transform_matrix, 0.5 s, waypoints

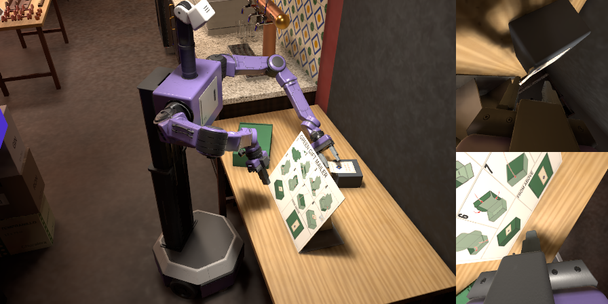R 426 -143 144, 43 -13 -89, -29 -96 0, 0. L 668 121 99, 64 -63 -43, 70 26 67, 47. Base. Camera 712 -1333 1279, -28 73 -62, 94 33 -3
right matrix: 0.853 -0.294 0.432 0.426 -0.262 -0.956 -0.133 -0.143 0.452 0.001 -0.892 0.144; gripper: 0.000
left matrix: 0.311 0.699 0.644 0.668 0.730 0.258 -0.633 0.121 -0.609 0.667 -0.430 0.099; gripper: 0.047
base: 0.000 0.000 0.000

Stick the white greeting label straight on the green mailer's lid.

right matrix: 0.853 -0.294 0.431 0.426 -0.262 -0.956 -0.133 -0.143 0.451 0.001 -0.892 0.144
left matrix: 0.314 0.697 0.645 0.670 0.730 0.257 -0.633 0.122 -0.607 0.670 -0.428 0.100; gripper: 0.007
